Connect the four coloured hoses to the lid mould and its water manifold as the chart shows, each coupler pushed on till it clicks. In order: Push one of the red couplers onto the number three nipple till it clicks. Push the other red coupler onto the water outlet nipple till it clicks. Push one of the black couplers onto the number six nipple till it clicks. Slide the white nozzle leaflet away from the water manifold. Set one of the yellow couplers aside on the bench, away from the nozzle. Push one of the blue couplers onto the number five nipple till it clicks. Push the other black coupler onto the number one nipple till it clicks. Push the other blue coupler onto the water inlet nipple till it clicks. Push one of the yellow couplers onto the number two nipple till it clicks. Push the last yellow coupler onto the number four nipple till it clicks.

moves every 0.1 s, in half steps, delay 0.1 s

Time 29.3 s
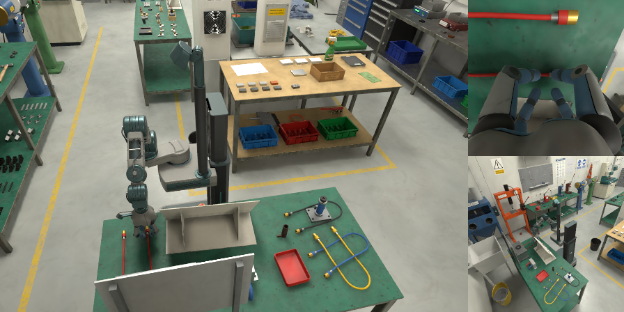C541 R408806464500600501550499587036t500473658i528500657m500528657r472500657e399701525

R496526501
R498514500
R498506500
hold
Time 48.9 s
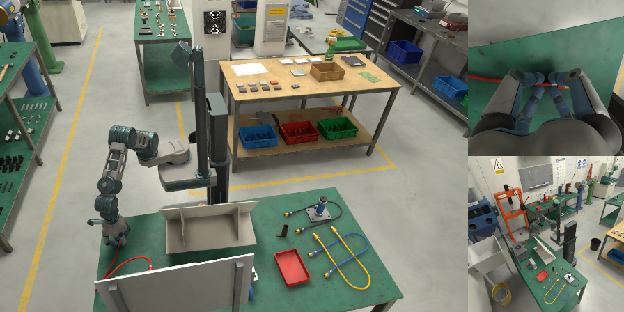C541 R377813457499600501568500573018t500482658i519500658m500519658r482500658e386709516

Rt500514492i477500487m500477487r522500488
Ri478500488m500478488
Rt500512494m500479489r519500490
Rt500512494
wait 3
R500496500
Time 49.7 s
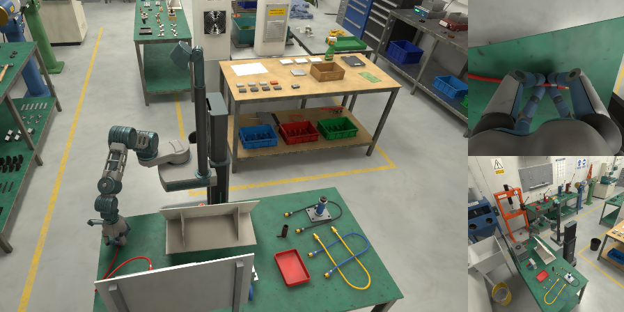C541 R377813457499600502568499573014t500484656i518500657m500517657r485500656e386709516

R500490500498500499500
R500476502494500499500
R500464502492502502500
R505456497492508502500
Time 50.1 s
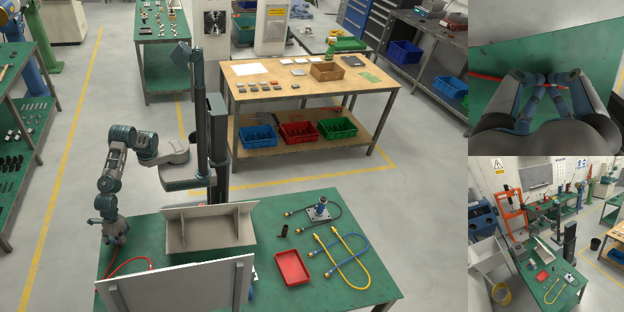C541 R377811457500600500568501573014t500484656i518500657m500517657r485500656e386707518

R510454489494514501500
R512456483496524499500
R517460475498534499500
R521466468501542498500
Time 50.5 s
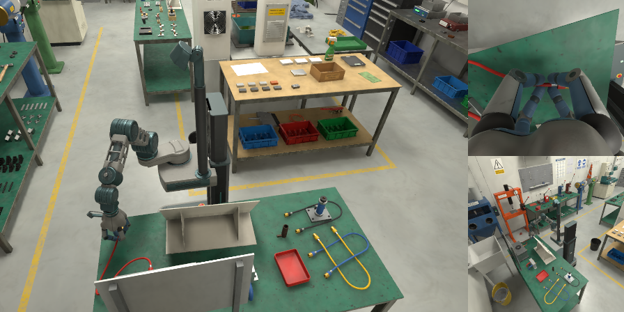C541 R378802455498600495576505565014t500484656i518500657m500517657r485500656e388703522

R526470463503548497500
R526472463503550497500
R526472463501550498500
R526470463501550498500
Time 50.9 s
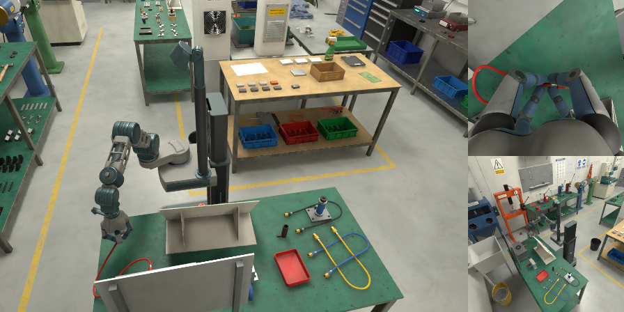C541 R383795447499600497593502536014t500484656i518500657m500517657r485500656e391704517

R526470463503550497500
R530472464504550499500
R535472465502550500500
R543470465500550500500
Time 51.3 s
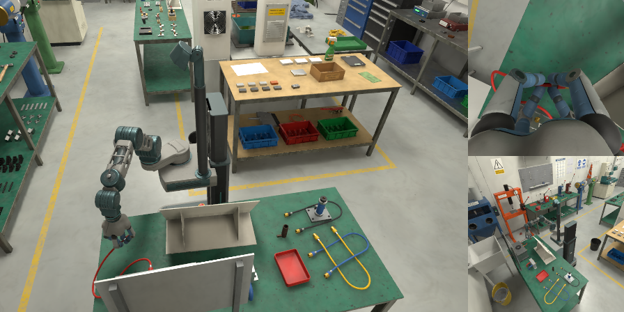C541 R389789440500600499600500500014t500484656i518500657m500517657r485500656e395706510

R547472466500550500500
R556472466500550500500
R560472467500550500500
R560472469500550500500
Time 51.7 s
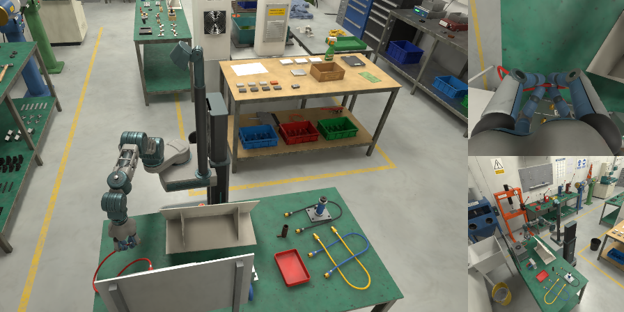C541 R399783432499600500593500463014t500484656i517500657m500517657r485500656e402707504

R560474469500552500500
R565476472500550498500
R569482477500550498500
R573488486500548500500
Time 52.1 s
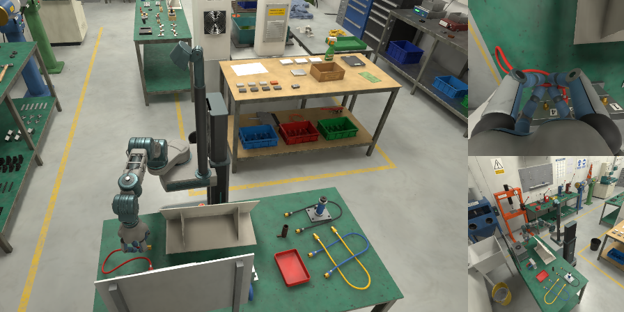C541 R413777426500600500573500432014t500484656i517500657m500517657r485500656e411710498

R579496493500548500500
R585506502498544500500
R585512510498542500500
R575512513500536500500
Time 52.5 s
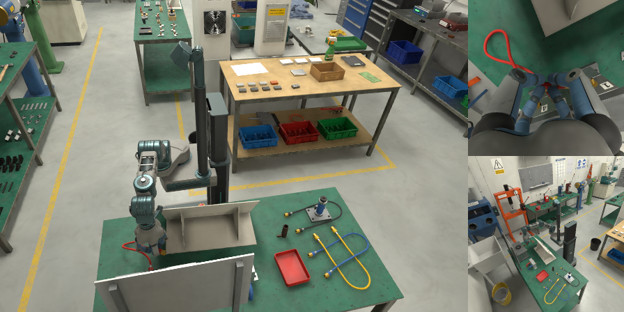C541 R429776424500600500545500411014t500484656i517500657m500517657r485500656e421710496

R562510510500530500500
R543508508500520498500
R526504506500512498500
R511502503500506500500
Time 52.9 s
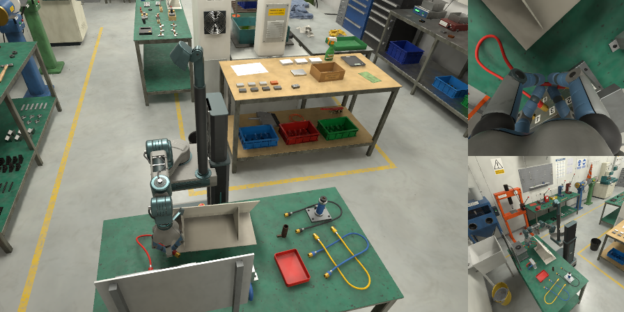C541 R443779426499600500524500403014t500484656i517500657m500517657r485500656e427710496

hold
hold
hold
hold
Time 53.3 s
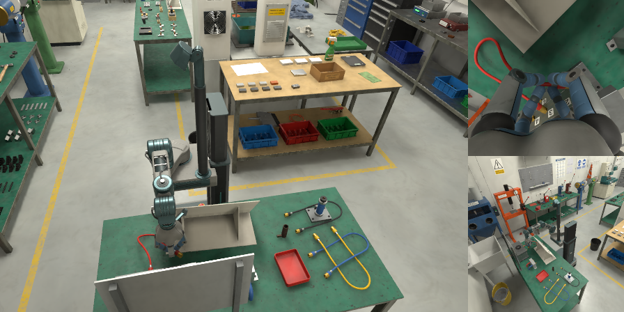C541 R444779426499600500521500402014t500484656i517500657m500517657r485500656e428710496

hold
R509500502500504500500
R522504505500510500500
R541510509500518500500
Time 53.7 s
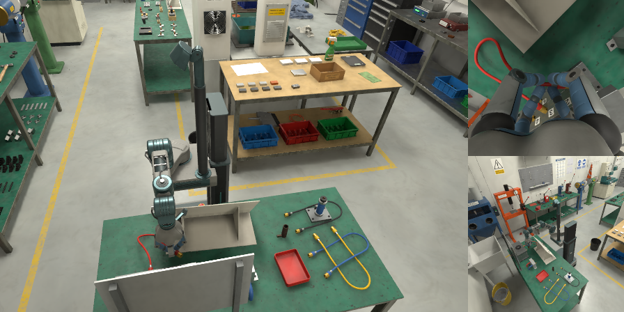C541 R445779426499600500520500402014t500484656i517500657m500517657r485500656e429710496

R558514511500524500500e525508500
R579518514500532500500
R593520517500540498500
R600518523498542499500
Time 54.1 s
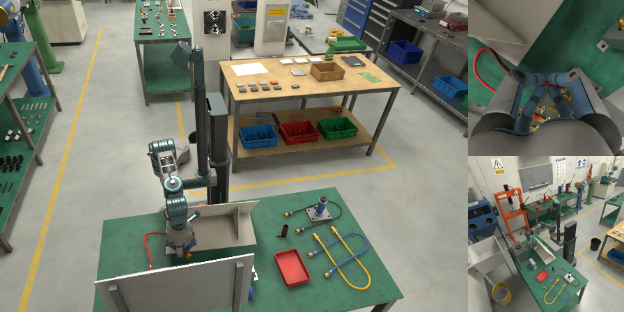C541 R456782428499600500502500400014t500484656i517500657m500517657r485500656e434711496

R597510528498544499500
R592500533496544499500
R587494534495542497500
R576496533495538497500
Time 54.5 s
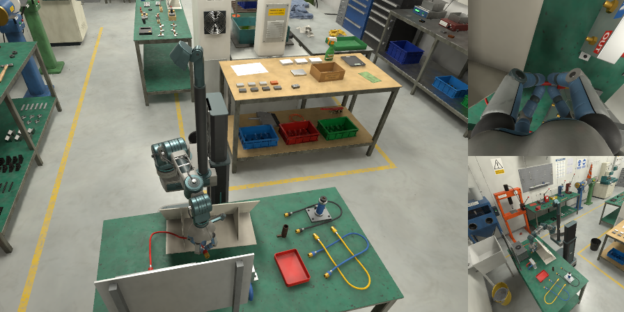C541 R477785433500600498471498404014t500484656i517500657m500517657r485500656e445710499

R562504528495532497500
R545518518497524497500
R533530508498516499500
R516536498
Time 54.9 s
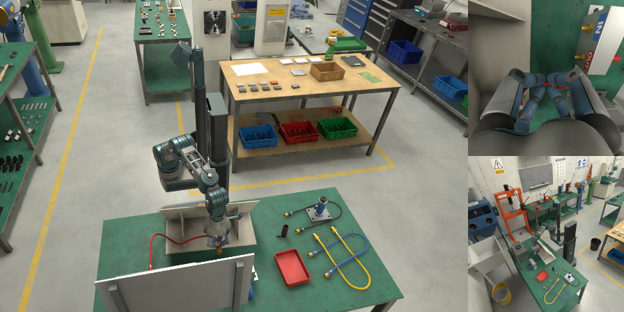C541 R491786439501600495449496414014t500484656i517500657m500517657r485500656e452709502

R509536494500502500500
R502526493
R501514494500500498500
hold
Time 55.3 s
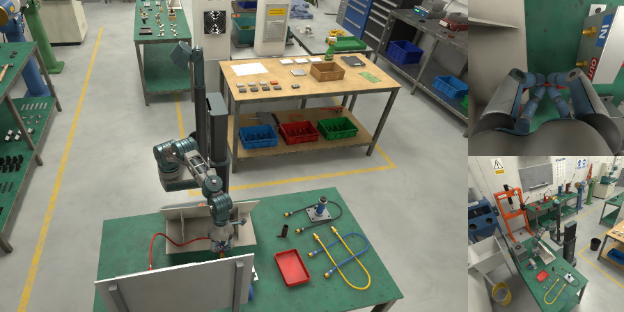C541 R494793438500600495446496416014t500484656i517500657m500517657r485500656e454712500

hold
hold
hold
hold
R504506501
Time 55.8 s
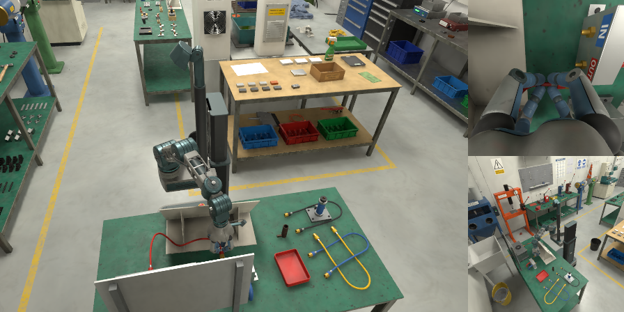C541 R494794438501600494446496416014t500484656i517500657m500517657r485500656e454712500

R511512502
R519520502502500501500
R525526500
R524532498
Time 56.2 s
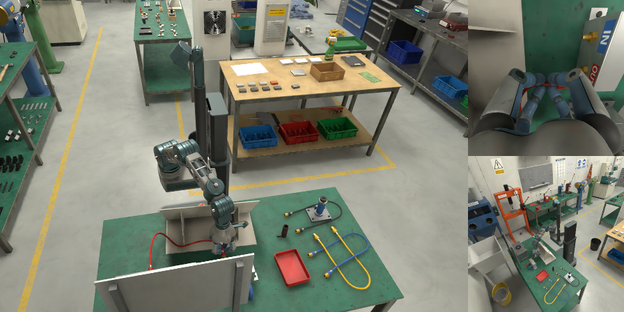C541 R496797438501600496446497416014t500484656i517500657m500517657r485500656e456714499

R522528497
R513522495
R508516490
R505508486
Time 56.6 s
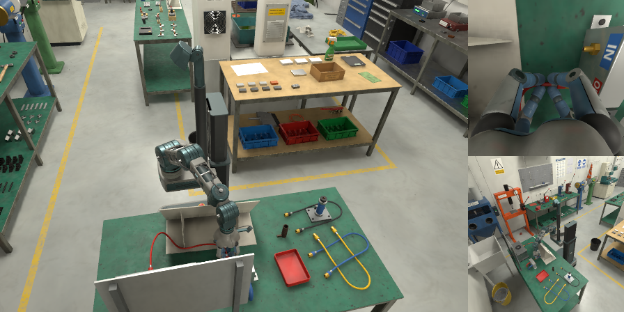C541 R500803437500600496446497416014t500484656i517500657m500517657r485500656e460718497

R503502487
R502498489
R501498494
R501500498
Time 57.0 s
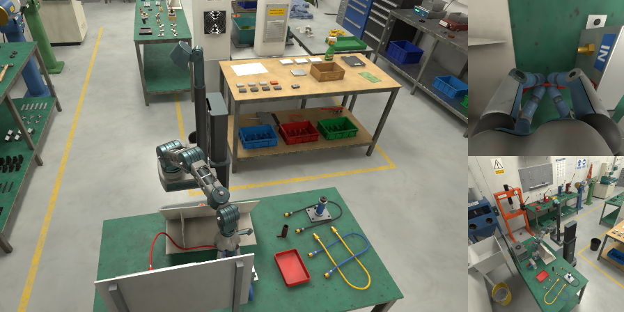C541 R501803434500600496446497416014t500484656i517500657m500517657r485500656e461721495

hold
hold
hold
R499498496t500513493i477500487m500477487r520500488
R500498492t500514493i476500487r521500488
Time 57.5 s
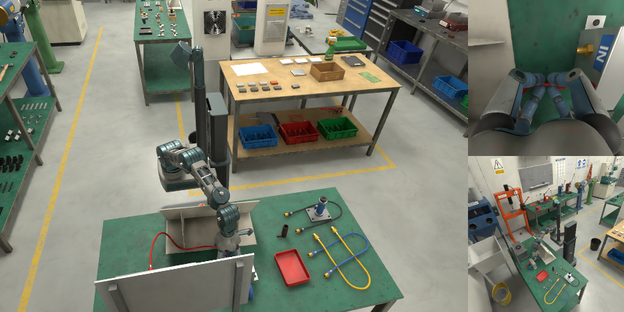C541 R501803434501600496446497416014t500484656i517500657m500517657r485500656e462721495

R503500489500500500500
R503500487
R502498483i476500486
R502498483
